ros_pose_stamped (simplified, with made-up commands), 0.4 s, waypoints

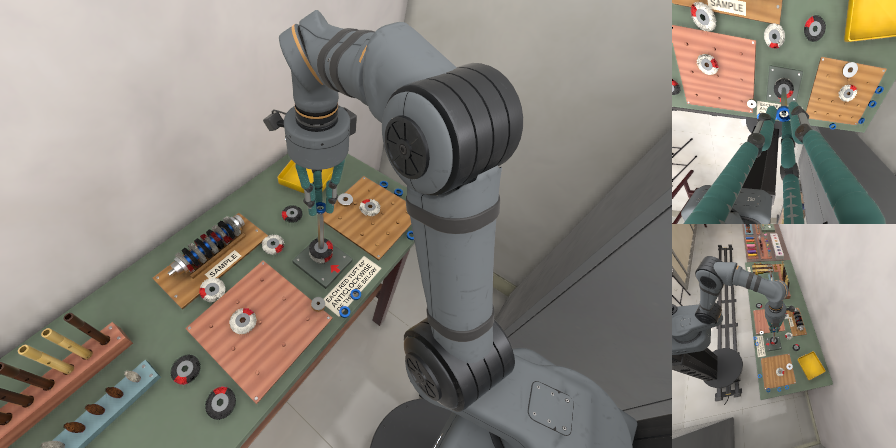R 547 -81 210, -1 0 -100, 78 -62 -1, 23. Base. Camera 252 240 726, 37 -47 -80, -77 -64 2
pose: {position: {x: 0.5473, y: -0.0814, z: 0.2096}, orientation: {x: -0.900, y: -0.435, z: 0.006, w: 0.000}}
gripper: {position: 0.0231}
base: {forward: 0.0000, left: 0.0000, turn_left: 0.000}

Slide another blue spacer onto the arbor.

pose: {position: {x: 0.5472, y: -0.0817, z: 0.1456}, orientation: {x: -0.900, y: -0.435, z: 0.005, w: -0.001}}
gripper: {position: 0.0176}
base: {forward: 0.0000, left: -0.0001, turn_left: 0.000}
